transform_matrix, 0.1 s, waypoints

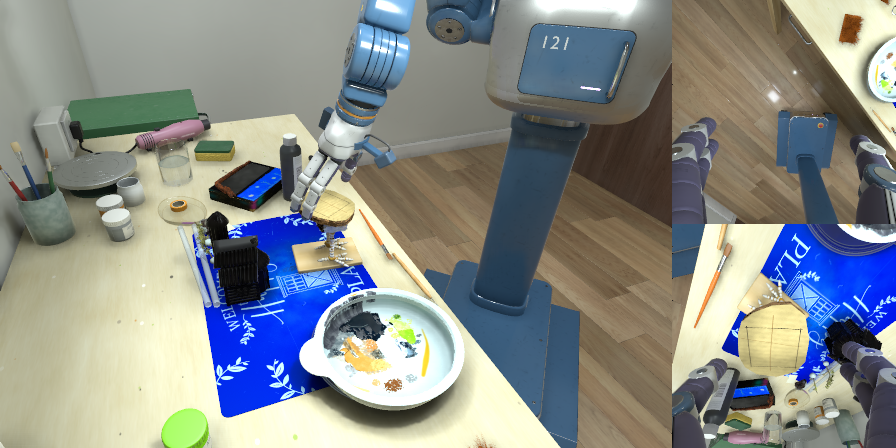R 485 -319 157, -4 -33 -94, 99 -14 1, 113, tips 0 -66 145, 12 65 147, -12 64 147. L 547 225 362, 0 0 -100, 0 -100 0, 126, tips 0 75 145, 12 -74 147, -12 -74 147. Camera 1050 -40 521, -75 -35 -56, -42 91 1
right matrix: 0.132 0.990 -0.041 0.485 0.933 -0.139 -0.333 -0.319 -0.335 0.005 -0.942 0.157; gripper: 0.113; thumb: 0.000 -0.066 0.145; index: 0.012 0.065 0.147; middle: -0.012 0.064 0.147
left matrix: 1.000 0.000 -0.003 0.547 0.000 -1.000 0.000 0.225 -0.003 0.000 -1.000 0.362; gripper: 0.126; thumb: 0.000 0.075 0.145; index: 0.012 -0.074 0.147; middle: -0.012 -0.074 0.147

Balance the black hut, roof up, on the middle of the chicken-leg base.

right matrix: -0.314 0.945 0.093 0.549 0.899 0.327 -0.291 -0.364 -0.306 -0.008 -0.952 0.185; middle: -0.012 0.065 0.147
left matrix: 1.000 0.000 -0.001 0.548 0.000 -1.000 0.000 0.225 -0.001 0.000 -1.000 0.362
